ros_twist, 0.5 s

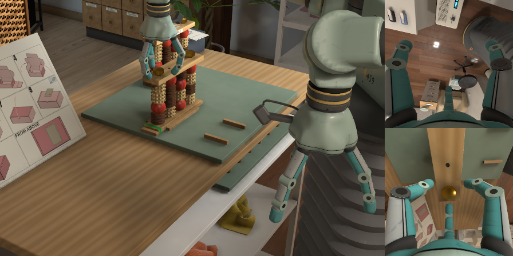R 510 -413 191, 0 0 -100, -25 97 0, 67, tips 0 -42 147, 36 20 147, -35 21 147. L 390 358 310, 0 0 -100, 0 -100 0, 142, tips 0 82 147, 71 -41 147, -71 -41 147. Base. Camera 731 1064 826, -19 -86 -48, -98 19 3

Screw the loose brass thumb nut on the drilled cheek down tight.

right_twist: {linear: {x: -0.004, y: 0.003, z: 0.050}, angular: {x: 0.00, y: 0.00, z: 0.00}}
right_gripper: {position: 0.070}
right_thumb: {thumb_x: 0.000, thumb_y: 0.000, thumb_z: 0.000}
right_index: {index_x: 0.001, index_y: 0.002, index_z: 0.000}
right_middle: {middle_x: 0.000, middle_y: 0.000, middle_z: 0.000}
left_twist: {linear: {x: 0.000, y: 0.000, z: 0.000}, angular: {x: 0.00, y: 0.00, z: 0.00}}
left_gripper: {position: 0.142}
left_thumb: {thumb_x: 0.000, thumb_y: 0.000, thumb_z: 0.000}
left_index: {index_x: 0.000, index_y: 0.000, index_z: 0.000}
left_middle: {middle_x: 0.000, middle_y: 0.000, middle_z: 0.000}
cmd_vel: {linear: {x: 0.000, y: 0.000}, angular: {z: 0.000}}
